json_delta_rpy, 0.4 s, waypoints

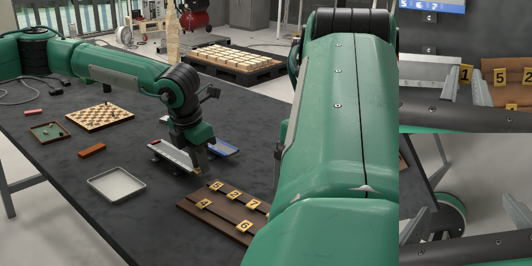R 576 -386 998, 0 0 -100, 0 -100 0, 110. L 693 26 844, 24 0 -97, 0 -100 0, 20. Camera 255 -604 1297, 51 74 -44, 81 -58 -2

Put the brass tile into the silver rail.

{"right": {"position": {"x": -0.1, "y": 0.1, "z": 0.1}, "rotation": {"roll": -0.1, "pitch": -0.1, "yaw": 0.0}}, "left": {"position": {"x": 0.5, "y": 3.3, "z": 0.0}, "rotation": {"roll": 0.1, "pitch": 0.1, "yaw": 5.2}, "grip": 0.16}}
